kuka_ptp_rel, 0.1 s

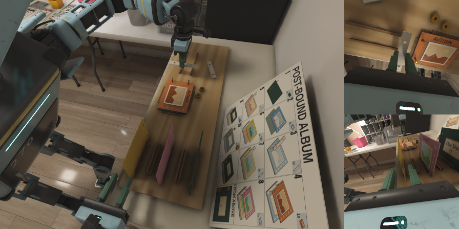R joints 82 60 -69 128 -49 24 -69, 401 -59 907, 7 98 -18, 100 -6 4, 34. L joints 142 74 -107 101 -84 92 -157, 478 453 908, -1 0 -100, -5 -100 0, 19. Torso joints 338. Camera 589 -180 1436, -15 56 -81, 98 21 -4

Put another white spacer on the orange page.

R: PTP_REL {A1 0.96, A2 -1.38, A3 -1.17, A4 -0.44, A5 -1.34, A6 -0.63, A7 1.27}
R: GRIP(28.2)
L: PTP_REL {A1 -0.43, A2 -0.66, A3 0.20, A4 0.85, A5 0.08, A6 -0.38, A7 1.74}
L: GRIP(0.0)
